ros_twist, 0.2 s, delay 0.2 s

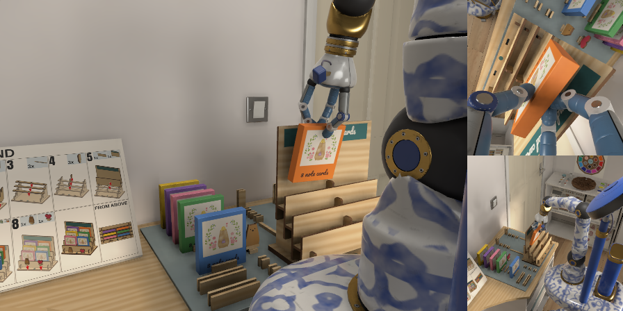R 400 -158 308, 25 4 -97, 97 -2 25, 12, tips 0 -21 147, 5 9 141, -6 9 141. Base. Camera -114 326 382, 86 -47 -19, -48 -88 -1

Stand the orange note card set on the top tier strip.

twist: {linear: {x: 0.006, y: -0.230, z: -0.014}, angular: {x: -0.06, y: -0.14, z: 0.06}}
gripper: {position: 0.000}
thumb: {thumb_x: 0.000, thumb_y: 0.000, thumb_z: 0.000}
index: {index_x: 0.000, index_y: 0.000, index_z: 0.000}
middle: {middle_x: 0.000, middle_y: 0.000, middle_z: 0.000}
cmd_vel: {linear: {x: 0.000, y: 0.000}, angular: {z: 0.00}}
